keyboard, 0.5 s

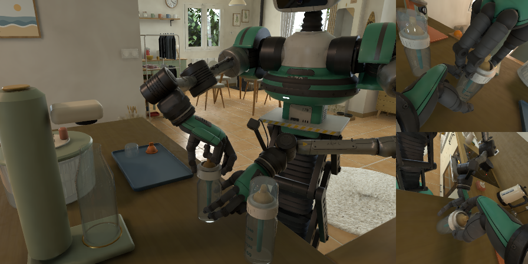R 25 290 588, 1 100 0, 100 -1 -3, 51, tips 16 13 125, 24 79 125, 6 79 125, -10 43 56, -22 42 51. L 37 377 587, -76 62 21, 23 -4 97, 79, tips 15 1 124, 24 -93 126, 6 -94 125, -10 -40 66, -21 -39 59. Base. Camera 429, 0 32 95, 100 1 0

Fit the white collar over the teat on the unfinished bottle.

R> f6 x15 L> x1
